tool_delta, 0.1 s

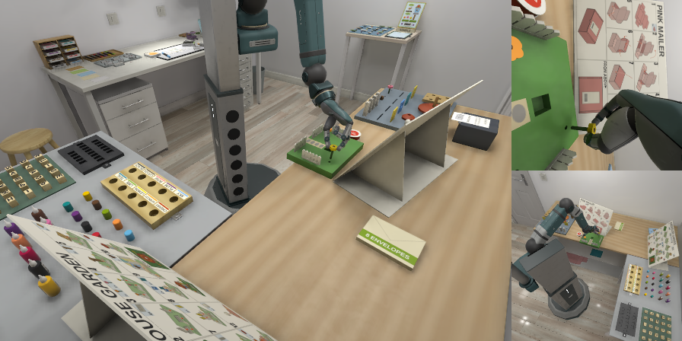R 238 471 719, -26 78 -57, 90 -1 -43, 9, tips 15 31 124, 16 64 125, 6 45 63. Base. Camera 1357, -1 62 79, 100 2 0

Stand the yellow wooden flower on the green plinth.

R502498503498499504491t501507498i501494498m500500500 B500500500
